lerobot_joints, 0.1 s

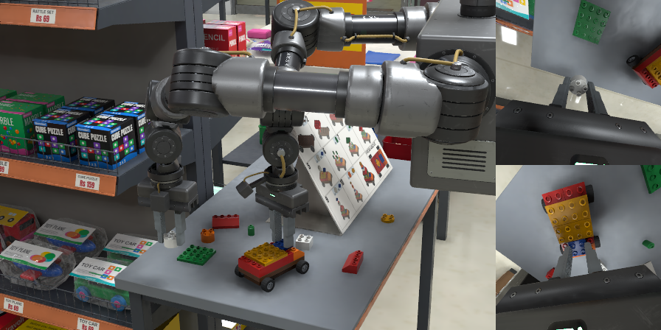R joints 95 -15 -116 94 -63 3 -41, 397 75 72, 0 0 -100, 87 -49 0, 25. L joints 97 15 -119 77 -65 12 -118, 599 181 101, 0 0 -100, -100 1 0, 30. Torso joints 738. Base. Camera -15 1354 788, 33 -87 -38, -94 -34 -4
{"right_j1.pos": 95.3, "right_j2.pos": -15.5, "right_j3.pos": -115.6, "right_j4.pos": 94.3, "right_j5.pos": -62.8, "right_j6.pos": 3.1, "right_j7.pos": -41.3, "right_grip.pos": 22, "left_j1.pos": 97.1, "left_j2.pos": 15.4, "left_j3.pos": -119.2, "left_j4.pos": 76.8, "left_j5.pos": -64.9, "left_j6.pos": 12.5, "left_j7.pos": -118.0, "left_grip.pos": 28, "t1.pos": 738.1, "forward.pos": 0.0, "left.pos": 0.0, "turn_left.pos": 0.0}

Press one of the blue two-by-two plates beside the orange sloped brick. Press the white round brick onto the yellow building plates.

{"right_j1.pos": 94.2, "right_j2.pos": -15.7, "right_j3.pos": -116.4, "right_j4.pos": 93.2, "right_j5.pos": -62.4, "right_j6.pos": 2.7, "right_j7.pos": -42.0, "right_grip.pos": 0, "left_j1.pos": 97.0, "left_j2.pos": 15.2, "left_j3.pos": -119.3, "left_j4.pos": 76.3, "left_j5.pos": -64.9, "left_j6.pos": 12.7, "left_j7.pos": -118.3, "left_grip.pos": 0, "t1.pos": 737.8, "forward.pos": 0.1, "left.pos": 0.0, "turn_left.pos": 0.0}
